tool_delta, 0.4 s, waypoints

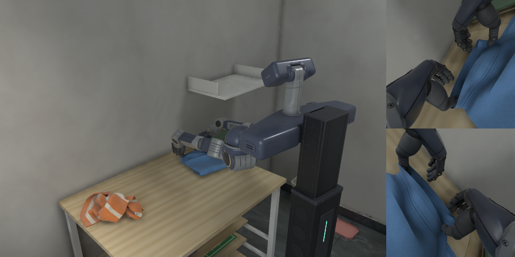R 15 908 1789, -11 99 6, -89 -13 45, 41, tips 14 16 123, 21 71 125, 4 71 125, -13 70 122, -28 73 109. L -94 909 1710, -1 99 12, 9 12 -99, 40, tips 15 -16 123, 21 -71 125, 4 -71 125, -12 -71 122, -28 -72 109. Base. Camera 1735, -1 39 92, 100 3 0

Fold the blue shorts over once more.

R496509500498500500459t503526494i499491498m500495499r500498500l500498500 L495492501502500500496t499496501i500500500m500501500r500500500l500500500 B500500500
